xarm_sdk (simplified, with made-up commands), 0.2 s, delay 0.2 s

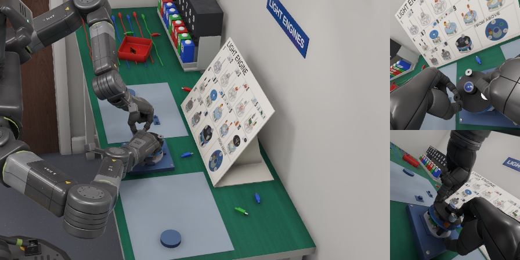R 466 -72 61, 36 40 -84, 56 63 54, 29, tips 15 17 124, 15 77 125, 7 44 75, -10 40 66, -21 39 60. L 462 11 82, 0 1 -100, -92 -39 0, 5, tips 16 -32 124, 16 -60 125, 7 -44 67, -10 -40 59, -21 -40 54. Base. Camera 163 -1469 1246, 24 76 -60, 97 -25 8
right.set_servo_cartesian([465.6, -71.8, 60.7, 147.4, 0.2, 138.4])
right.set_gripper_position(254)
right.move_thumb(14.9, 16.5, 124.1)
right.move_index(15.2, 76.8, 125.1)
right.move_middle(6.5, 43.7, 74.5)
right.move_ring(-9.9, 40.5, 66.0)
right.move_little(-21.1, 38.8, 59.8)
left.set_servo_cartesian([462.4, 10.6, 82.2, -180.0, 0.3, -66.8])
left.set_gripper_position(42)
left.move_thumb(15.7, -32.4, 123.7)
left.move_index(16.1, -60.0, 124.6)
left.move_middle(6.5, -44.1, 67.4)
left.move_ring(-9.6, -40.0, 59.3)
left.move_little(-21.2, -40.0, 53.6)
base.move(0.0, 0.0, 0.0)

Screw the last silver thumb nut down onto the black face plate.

right.set_servo_cartesian([465.1, -71.8, 57.4, 148.0, 0.1, 138.4])
right.set_gripper_position(229)
right.move_thumb(14.9, 16.6, 124.1)
right.move_index(15.2, 71.8, 125.1)
right.move_middle(5.7, 43.6, 74.6)
right.move_ring(-10.0, 40.5, 65.9)
right.move_little(-20.8, 38.7, 59.8)
left.set_servo_cartesian([462.4, 10.1, 82.2, -180.3, 0.4, -114.1])
left.set_gripper_position(0)
left.move_thumb(16.2, -42.1, 120.8)
left.move_index(17.5, -50.5, 121.4)
left.move_middle(6.5, -44.1, 64.2)
left.move_ring(-9.7, -40.6, 57.6)
left.move_little(-21.3, -41.3, 50.9)
base.move(0.0, -0.1, 0.0)
